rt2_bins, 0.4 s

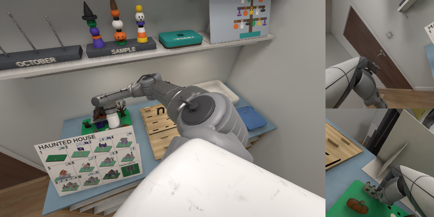R 567 -298 854, -5 5 -100, -77 63 7, 0, tips 17 43 134, 18 59 135, 7 49 67, -11 47 60. L 520 354 1042, 46 0 -89, -89 0 -46, 104, tips 9 10 133, 25 -112 135, 6 -113 135, -11 -113 131. Base. Head -58 47. Camera 97 -67 1570, 36 -58 -73, -85 -53 0

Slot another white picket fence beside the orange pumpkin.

0 130 127 127 133 137 128 255 128 128 128 128 128 128 128 128 128 128 128 128 128 128 128 128 128 128 0 128 128 128 128 128 128 128 128 128 128 128 128 128 128 128 128 128
